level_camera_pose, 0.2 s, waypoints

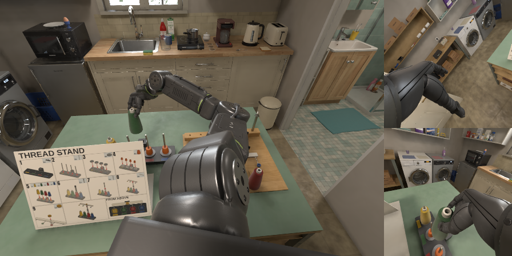R -245 457 599, -36 87 -35, -68 1 73, 21, tips 13 15 104, 12 61 105, 5 36 58, -8 35 51, -18 33 46. L -416 146 -172, 0 100 0, 99 0 -17, 81, tips 13 10 103, 18 -89 104, 3 -90 105, -11 -90 102, -24 -88 86. Base. Head -80 42. Camera 727, 0 67 74, 100 0 0
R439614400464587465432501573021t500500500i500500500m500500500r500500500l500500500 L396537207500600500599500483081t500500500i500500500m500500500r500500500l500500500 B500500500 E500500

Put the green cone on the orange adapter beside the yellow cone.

R434616401464587465431501573005t501515497i502485496m500500497r500500499l500500499
